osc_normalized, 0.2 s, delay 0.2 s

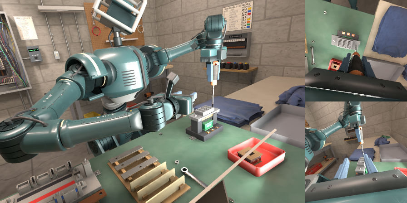R 399 -74 220, -4 100 -5, 100 4 0, 44. L 425 135 235, 0 0 -100, 31 95 0, 33. Base. Camera 643 -582 401, -58 75 -33, 81 58 -10

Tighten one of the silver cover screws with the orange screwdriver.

[0.000, 0.000, 0.000, 0.000, 0.000, 0.000, 0.20, -0.009, 0.006, 0.002, 0.002, 0.003, 0.689, 1.00, 0.000, 0.000, 0.000]
